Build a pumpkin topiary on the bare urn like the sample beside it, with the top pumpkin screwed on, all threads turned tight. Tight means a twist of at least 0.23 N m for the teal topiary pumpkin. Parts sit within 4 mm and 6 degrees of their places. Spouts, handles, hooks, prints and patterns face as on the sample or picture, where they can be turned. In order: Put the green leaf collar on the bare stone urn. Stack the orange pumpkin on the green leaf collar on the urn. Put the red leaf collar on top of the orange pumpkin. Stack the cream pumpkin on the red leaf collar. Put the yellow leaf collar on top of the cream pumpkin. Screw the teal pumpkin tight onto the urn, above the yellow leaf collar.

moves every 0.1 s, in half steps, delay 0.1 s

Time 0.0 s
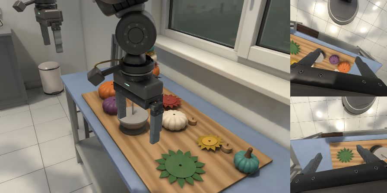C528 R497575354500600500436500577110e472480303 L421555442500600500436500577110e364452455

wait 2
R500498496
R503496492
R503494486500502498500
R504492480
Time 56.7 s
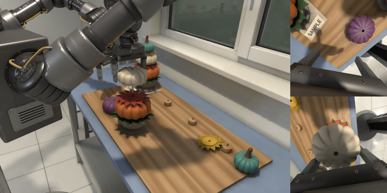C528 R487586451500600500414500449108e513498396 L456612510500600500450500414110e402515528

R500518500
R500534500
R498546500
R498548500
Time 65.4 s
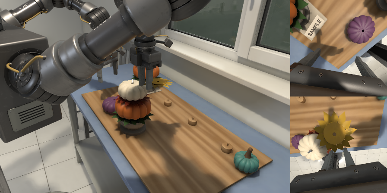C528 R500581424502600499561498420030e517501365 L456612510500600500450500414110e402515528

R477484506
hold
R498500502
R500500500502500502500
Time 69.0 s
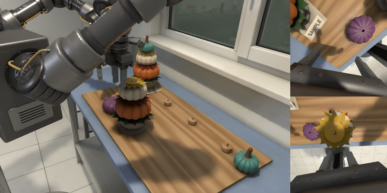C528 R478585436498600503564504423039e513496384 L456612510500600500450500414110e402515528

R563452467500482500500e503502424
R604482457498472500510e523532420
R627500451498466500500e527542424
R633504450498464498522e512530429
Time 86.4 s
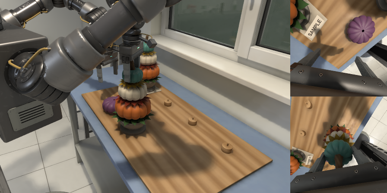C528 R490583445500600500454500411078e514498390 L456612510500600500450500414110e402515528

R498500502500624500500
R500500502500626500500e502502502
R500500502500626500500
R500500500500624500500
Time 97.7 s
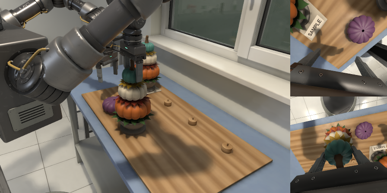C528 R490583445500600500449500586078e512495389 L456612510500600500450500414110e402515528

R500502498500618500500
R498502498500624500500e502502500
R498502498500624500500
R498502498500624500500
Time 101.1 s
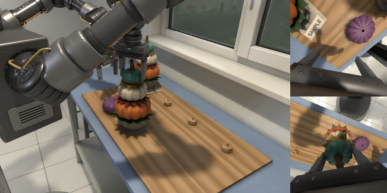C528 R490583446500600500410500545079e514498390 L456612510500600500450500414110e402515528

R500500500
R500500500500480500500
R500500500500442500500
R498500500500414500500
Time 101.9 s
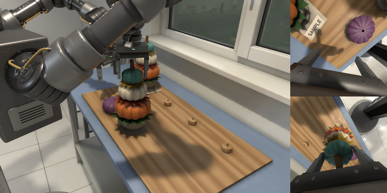C528 R490583446500600500403500477089e514498390 L456612510500600500450500414110e402515528

R500500500500460500500
hold
hold
R498504500
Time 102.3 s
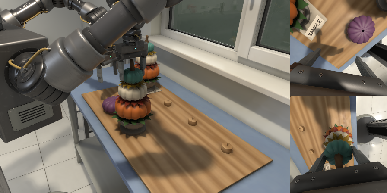C528 R490583446500600500417500444078e514498390 L456612510500600500450500414110e402515528

R498510500
R498512500500508500490
R498512500500522500500
R500512500500532500500
R500512500500536500500e500502502
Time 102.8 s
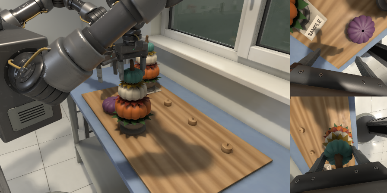C528 R490583446500600500414500449078e514498390 L456612509500600500450500414110e402515528

R500512500500528500500
hold
hold
R498512500500502500500
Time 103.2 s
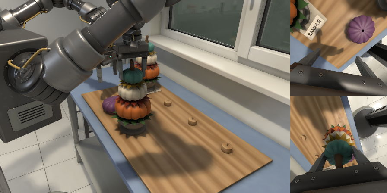C528 R490583446500600500406500466078e514498390 L456612509500600500450500414110e402515528

hold
hold
R500516500500530500500
R500516500500556500500
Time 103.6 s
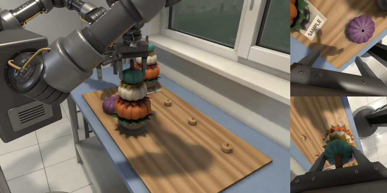C528 R490583446500600500406500466078e514498390 L456612509500600500450500414110e402515528

R500518500500546500500
hold
R498518500500504500500
hold
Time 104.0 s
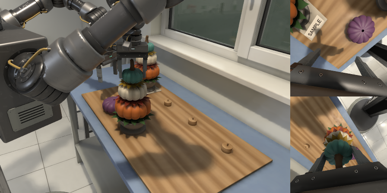C528 R490583446500600500400500492078e514498390 L456612509500600500450500414110e402515528

hold
R500518500500532500500
R500518500500562500500e504506504
R500518500500576500500
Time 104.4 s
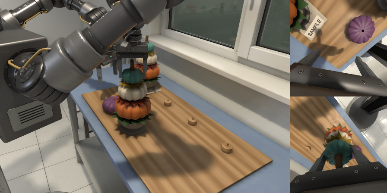C528 R490583446500600500400500506078e515499390 L456612509500600500450500414110e402515528

R500518500500572500500
R500518500500548500500
hold
hold
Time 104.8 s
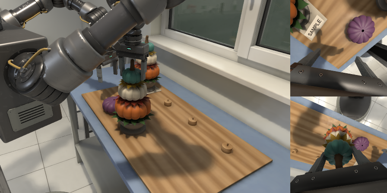C528 R490583446500600500410500544078e515499390 L456612509500600500450500414110e402515528

hold
R500508500
R498502500500502500511
R498500500
hold
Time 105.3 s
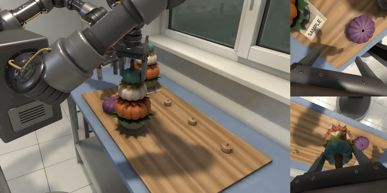C528 R490583446500600500411500545088e515499390 L456612510500600500450500414110e402515528

hold
R500500500500492500500
R500500500500450500500e496494502
R500500500500406500500
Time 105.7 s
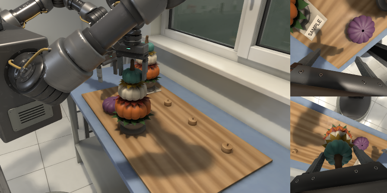C528 R490583446500600500408500540089e515499390 L456612510500600500450500414110e402515528

R498500500500382500500
R498500500500376500500e496496502
R498500500500376498500
R498500498500376498500
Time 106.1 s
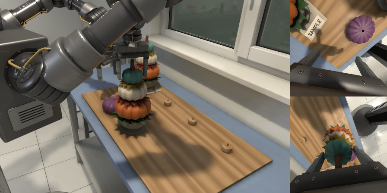C528 R490583446500600500408500460089e514498390 L456612510500600500450500414110e402515528

R496500498500374500500e496496498
R498500498500376500500
R500500498500374500500
R500500498500376500500e498496498
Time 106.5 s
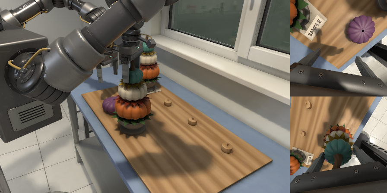C528 R489583445500600500473500404089e513497389 L456612509500600500450500414110e402515528

R500500498500376500500
R500500498500376500500
R500500498500376500500e498498498
R502500498500374500500
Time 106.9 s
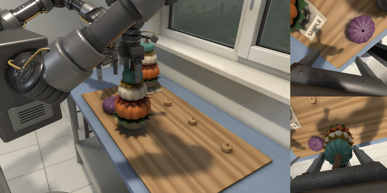C528 R489583445500600500557500418089e513497389 L456612510500600500450500414110e402515528

R502500498500376500500
R500500500500376500500e498496498
R502500500500374500500
R502500500500376500500
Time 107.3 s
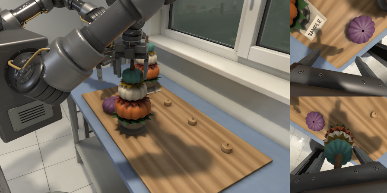C528 R490583445500600500600500493089e513496389 L456612510500600500450500414110e402515528

R502500500500376500500e496496498
R502500500502376500500
R500498502500376500500
R500500502500376500500e498496502
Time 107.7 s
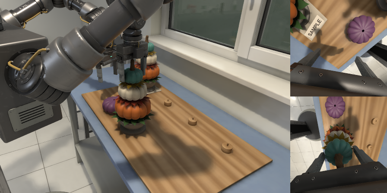C528 R490583445500600500569500573089e512496388 L456612510500600500450500414110e402515528

R500500502500374500500
R500500502500376500500
R500500502500376500500e496496502
R500500502500384500482
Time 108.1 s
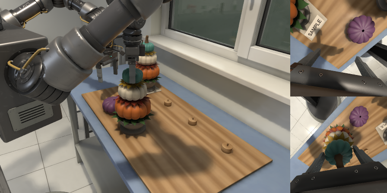C528 R490583445500600500487500599089e512495389 L456612510500600500450500414110e402515528

R500500500500424500500
R498500500
R500500500500496500500
R500502500
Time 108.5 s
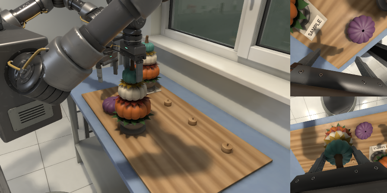C528 R490583446500600500445500584078e512495389 L456612510500600500450500414110e402515528

R500508500
R500516500500504500490
R500518500500524500500
R500518498500548500500
R500518498500560500500e504506504
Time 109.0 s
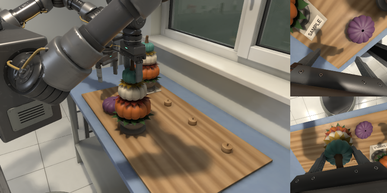C528 R490583446500600500447500585078e512495389 L456612509500600500450500414110e402515528

R500518498500564500500e502504504
R500518498500564502500e504506504
R500518498500562502500e506510505
R500518498500564502500
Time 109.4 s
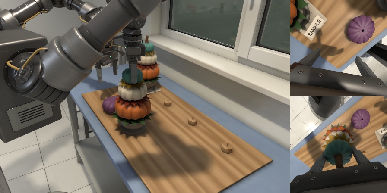C528 R490583445500600500492500600078e512495389 L456612509500600500450500414110e402515528

R498518498500560502500
R498518498500538502500
R500518498500516502500
hold
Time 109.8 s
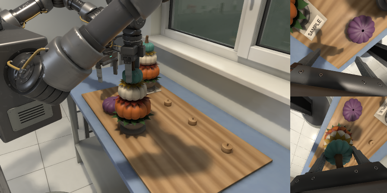C528 R490583445501600500529500596078e512495389 L456612509500600500450500414110e402515528

hold
hold
R498518498500550502500
R498518498500600502500e506508505
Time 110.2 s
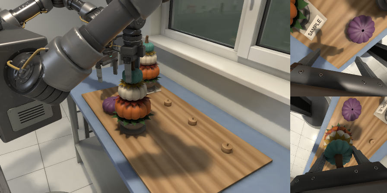C528 R490583445500600500533500594078e512495389 L456612509500600500450500414110e402515528

R498518498500624500500
R498518498500616500500
R498518498500578500500
hold
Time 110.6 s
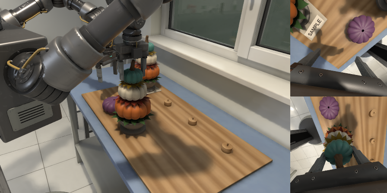C528 R490583445500600500591500542078e513496389 L456612509500600500450500414110e402515528

hold
hold
R498518498500550500500e504506502
R498518498500600500500e504506502
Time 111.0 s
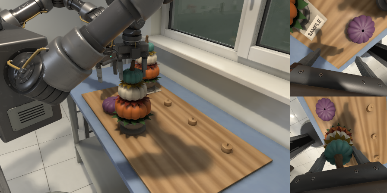C528 R490583445500600500594500534078e513496389 L456612509500600500450500414110e402515528

R498518500500626500500e506508505
R498518500500618500500e508510505
R498518500500576500500e508508505
R498518498500532500500
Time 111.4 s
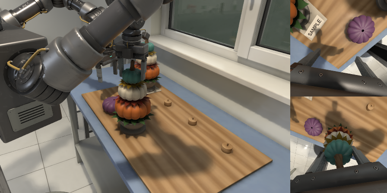C528 R490583445500600500590500456078e513496389 L456612509500600500450500414110e402515528

hold
hold
hold
R498518500500548500500
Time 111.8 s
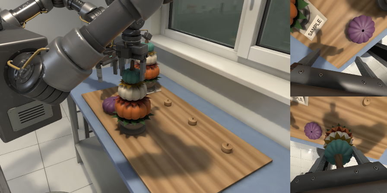C528 R490583445500600500587500450078e513496389 L456612509500600500450500414110e402515528

R498518500500598502500
R498518500500624502500e505510507
R498518500500620502500e503506506
R498518500500576502500e505508507
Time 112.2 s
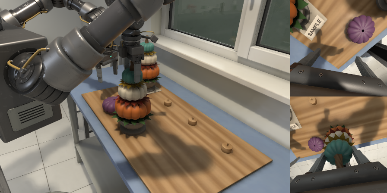C528 R489583445501600500539500408078e513496389 L456612509500600500450500414110e402515528

R498518500500532502500
hold
hold
R498518500500530502500
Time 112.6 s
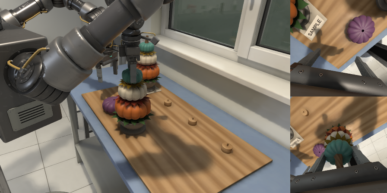C528 R489583445501600500517500401078e513496390 L456612509500600500450500414110e402515528

R498518500500552502500
R498518500500542502500
hold
hold
